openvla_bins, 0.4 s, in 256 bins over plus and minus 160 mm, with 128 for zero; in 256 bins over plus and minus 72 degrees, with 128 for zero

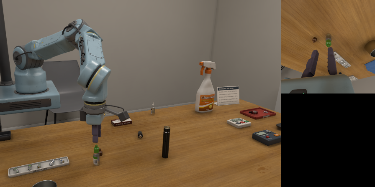R -139 137 723, -3 96 28, -6 28 -96, 26. Camera 431, 3 -96 -28

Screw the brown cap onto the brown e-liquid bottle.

134 132 148 131 46 103 93
